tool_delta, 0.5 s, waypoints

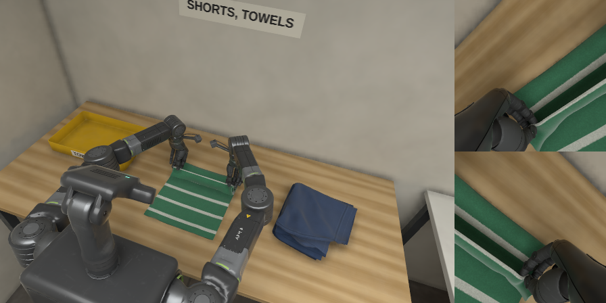R 81 956 804, -17 85 -50, 28 53 80, 0, tips 15 49 121, 26 57 125, 4 59 126, -13 52 122, -27 53 109. L -144 957 883, -18 85 -50, -28 -53 -80, 0, tips 15 -47 121, 20 -60 126, 4 -57 125, -12 -51 122, -28 -54 109. Base. Camera 1010, 5 69 72, 100 -8 0

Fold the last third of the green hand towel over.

R499514509490499500500t506528483i493480491m500488494r500500500l500500500 L499486509510500500500t506470482i500523490m501512495r500500500l500500500
